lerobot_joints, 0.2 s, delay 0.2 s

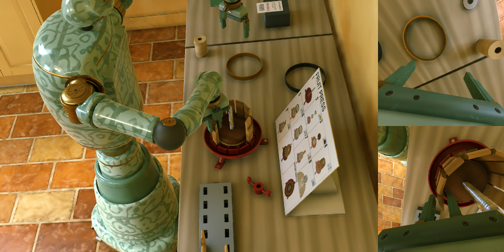R joints 95 30 -104 107 -121 92 -73, 429 -106 148, 0 0 -100, 84 54 0, 25. L joints 108 60 -121 86 -106 83 -130, 495 421 152, 0 0 -100, -79 62 0, 110. Torso joints 371. Base. Camera 602 -1290 1489, -15 66 -74, 99 7 -13
{"right_j1.pos": 95.4, "right_j2.pos": 30.0, "right_j3.pos": -103.7, "right_j4.pos": 106.6, "right_j5.pos": -121.1, "right_j6.pos": 91.7, "right_j7.pos": -72.9, "right_grip.pos": 23, "left_j1.pos": 107.5, "left_j2.pos": 59.8, "left_j3.pos": -120.9, "left_j4.pos": 85.5, "left_j5.pos": -105.8, "left_j6.pos": 83.1, "left_j7.pos": -129.5, "left_grip.pos": 100, "t1.pos": 371.2, "forward.pos": 0.0, "left.pos": 0.0, "turn_left.pos": 0.0}

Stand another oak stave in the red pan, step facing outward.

{"right_j1.pos": 99.9, "right_j2.pos": 32.6, "right_j3.pos": -101.5, "right_j4.pos": 108.9, "right_j5.pos": -118.2, "right_j6.pos": 96.0, "right_j7.pos": -70.5, "right_grip.pos": 26, "left_j1.pos": 107.5, "left_j2.pos": 59.8, "left_j3.pos": -120.9, "left_j4.pos": 85.6, "left_j5.pos": -105.9, "left_j6.pos": 83.0, "left_j7.pos": -129.5, "left_grip.pos": 100, "t1.pos": 371.3, "forward.pos": 0.0, "left.pos": 0.0, "turn_left.pos": 0.0}
